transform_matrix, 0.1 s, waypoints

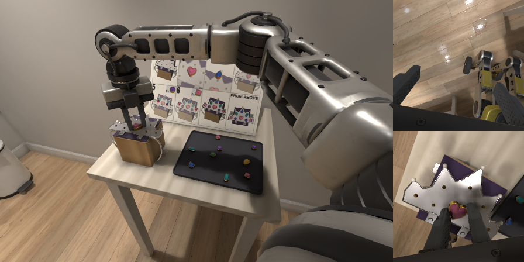R 529 -180 883, 0 0 -100, -21 -98 0, 25. L 259 362 1090, 0 0 -100, 0 -100 0, 110. Base. Head -39 39. Camera 107 -54 1189, 60 -49 -63, -63 -78 0
right matrix: 0.977 -0.212 0.000 0.529 -0.212 -0.977 0.000 -0.180 0.000 0.000 -1.000 0.883; gripper: 0.025
left matrix: 1.000 -0.001 0.000 0.259 -0.001 -1.000 0.000 0.362 0.000 0.000 -1.000 1.090; gripper: 0.110
base: 0.000 0.000 0.000
head: -0.680 0.684

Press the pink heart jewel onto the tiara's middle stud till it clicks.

right matrix: 0.974 -0.226 0.002 0.529 -0.226 -0.974 -0.001 -0.180 0.003 0.001 -1.000 0.884; gripper: 0.015
head: -0.666 0.684
